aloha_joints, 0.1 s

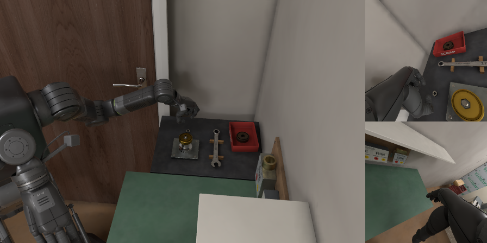R joints 117 6 -88 95 -100 91 -92, 427 82 378, 0 0 -100, 100 0 0, 96, tips 15 -12 123, 21 106 124, 4 106 125, -13 107 122, -28 104 102. L joints -35 24 77 111 22 -87 36, 25 702 88, 1 0 -100, 3 -100 0, 16, tips 17 -25 106, 17 -68 108, 6 -44 74, -10 -40 66, -21 -39 59. Torso joints 364. Base. Camera 884 71 1059, -60 42 -68, 57 82 0
[-0.608, 0.411, 1.342, 1.936, 0.381, -1.515, 0.633, 0.16, 0.017, -0.025, 0.106, 0.017, -0.068, 0.108, 0.006, -0.044, 0.074, -0.010, -0.040, 0.066, -0.021, -0.039, 0.059, 2.042, 0.103, -1.542, 1.650, -1.745, 1.596, -1.600, 1.00, 0.015, -0.012, 0.123, 0.021, 0.106, 0.124, 0.004, 0.106, 0.125, -0.013, 0.107, 0.122, -0.028, 0.104, 0.102, 0.364, 0.000, 0.000, 0.000]

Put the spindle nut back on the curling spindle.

[-0.612, 0.378, 1.312, 1.873, 0.372, -1.412, 0.618, 0.15, 0.017, -0.025, 0.106, 0.017, -0.068, 0.107, 0.006, -0.043, 0.075, -0.010, -0.040, 0.066, -0.021, -0.039, 0.060, 2.041, 0.103, -1.543, 1.652, -1.746, 1.595, -1.599, 1.00, 0.015, -0.012, 0.123, 0.021, 0.106, 0.124, 0.004, 0.106, 0.125, -0.013, 0.107, 0.122, -0.028, 0.104, 0.102, 0.365, 0.000, 0.000, 0.000]
